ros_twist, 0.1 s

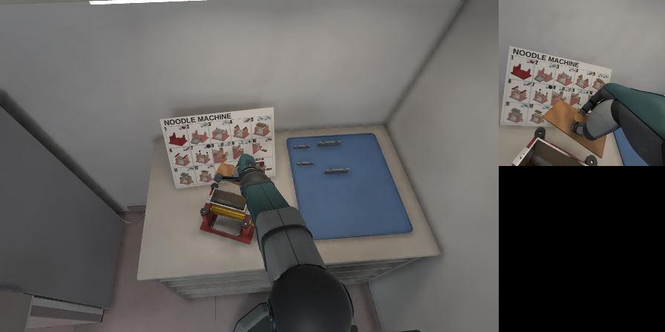R 153 -587 245, 38 -17 -91, -38 -93 2, 5, tips 16 35 124, 15 66 125, 7 45 63. Base. Camera 152 -139 1012, -5 -53 -85, -100 9 0

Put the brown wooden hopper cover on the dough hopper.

twist: {linear: {x: 0.071, y: 0.157, z: -0.035}, angular: {x: -0.04, y: 0.03, z: 0.22}}
gripper: {position: 0.000}
thumb: {thumb_x: -0.001, thumb_y: 0.017, thumb_z: -0.009}
index: {index_x: 0.000, index_y: -0.018, index_z: -0.010}
middle: {middle_x: 0.000, middle_y: 0.000, middle_z: 0.000}
cmd_vel: {linear: {x: 0.000, y: 0.000}, angular: {z: 0.00}}
